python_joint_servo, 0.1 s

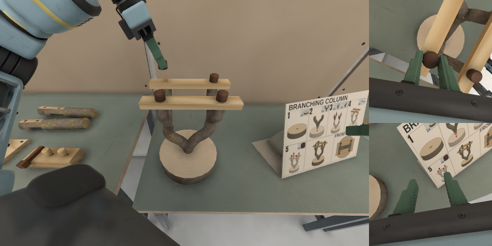R joints 116 51 -54 121 -111 90 45, 555 -211 318, 66 20 -73, 30 -96 1, 44. L joints 150 56 -79 97 -69 98 0, 509 278 400, 25 -27 -93, -74 -67 0, 26. Torso joints 316. Base. Head 29 42. Camera 215 40 503, 65 36 -67, 48 -87 0
right.servo_j([2.027, 0.894, -0.947, 2.111, -1.943, 1.568, 0.794])
right.gripper.move(0.044)
left.servo_j([2.619, 0.976, -1.385, 1.695, -1.201, 1.717, 0.009])
left.gripper.move(0.026)
torso.move(0.316)
base.move(0.000, 0.000, 0.000)
head.move(0.506, 0.733)

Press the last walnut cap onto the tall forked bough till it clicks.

left.servo_j([2.606, 0.993, -1.390, 1.742, -1.216, 1.694, 0.058])
left.gripper.move(0.000)
